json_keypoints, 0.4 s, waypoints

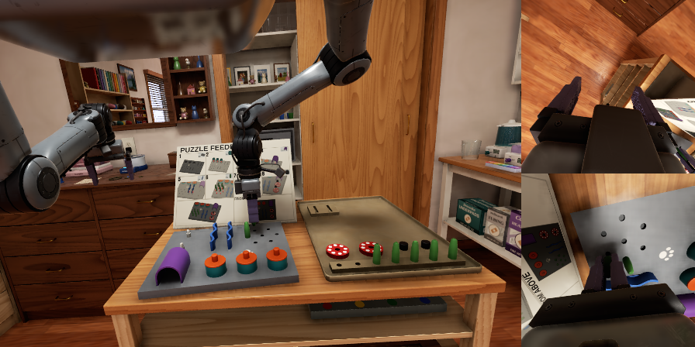R 400 -118 66, -1 0 -100, -100 2 1, 14. L 542 326 193, 28 8 -96, 30 -95 0, 94. Base. Camera -300 -103 361, 97 -6 -23, -8 -99 -8
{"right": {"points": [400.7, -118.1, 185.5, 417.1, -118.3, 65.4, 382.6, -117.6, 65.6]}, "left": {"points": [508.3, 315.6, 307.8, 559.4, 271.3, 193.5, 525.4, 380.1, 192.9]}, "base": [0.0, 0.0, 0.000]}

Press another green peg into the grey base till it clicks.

{"right": {"points": [399.6, -117.4, 172.3, 414.1, -117.7, 52.3, 385.6, -117.1, 52.3]}, "left": {"points": [508.3, 316.1, 308.1, 559.4, 271.7, 193.8, 525.4, 380.5, 193.2]}, "base": [0.1, 0.0, 0.000]}
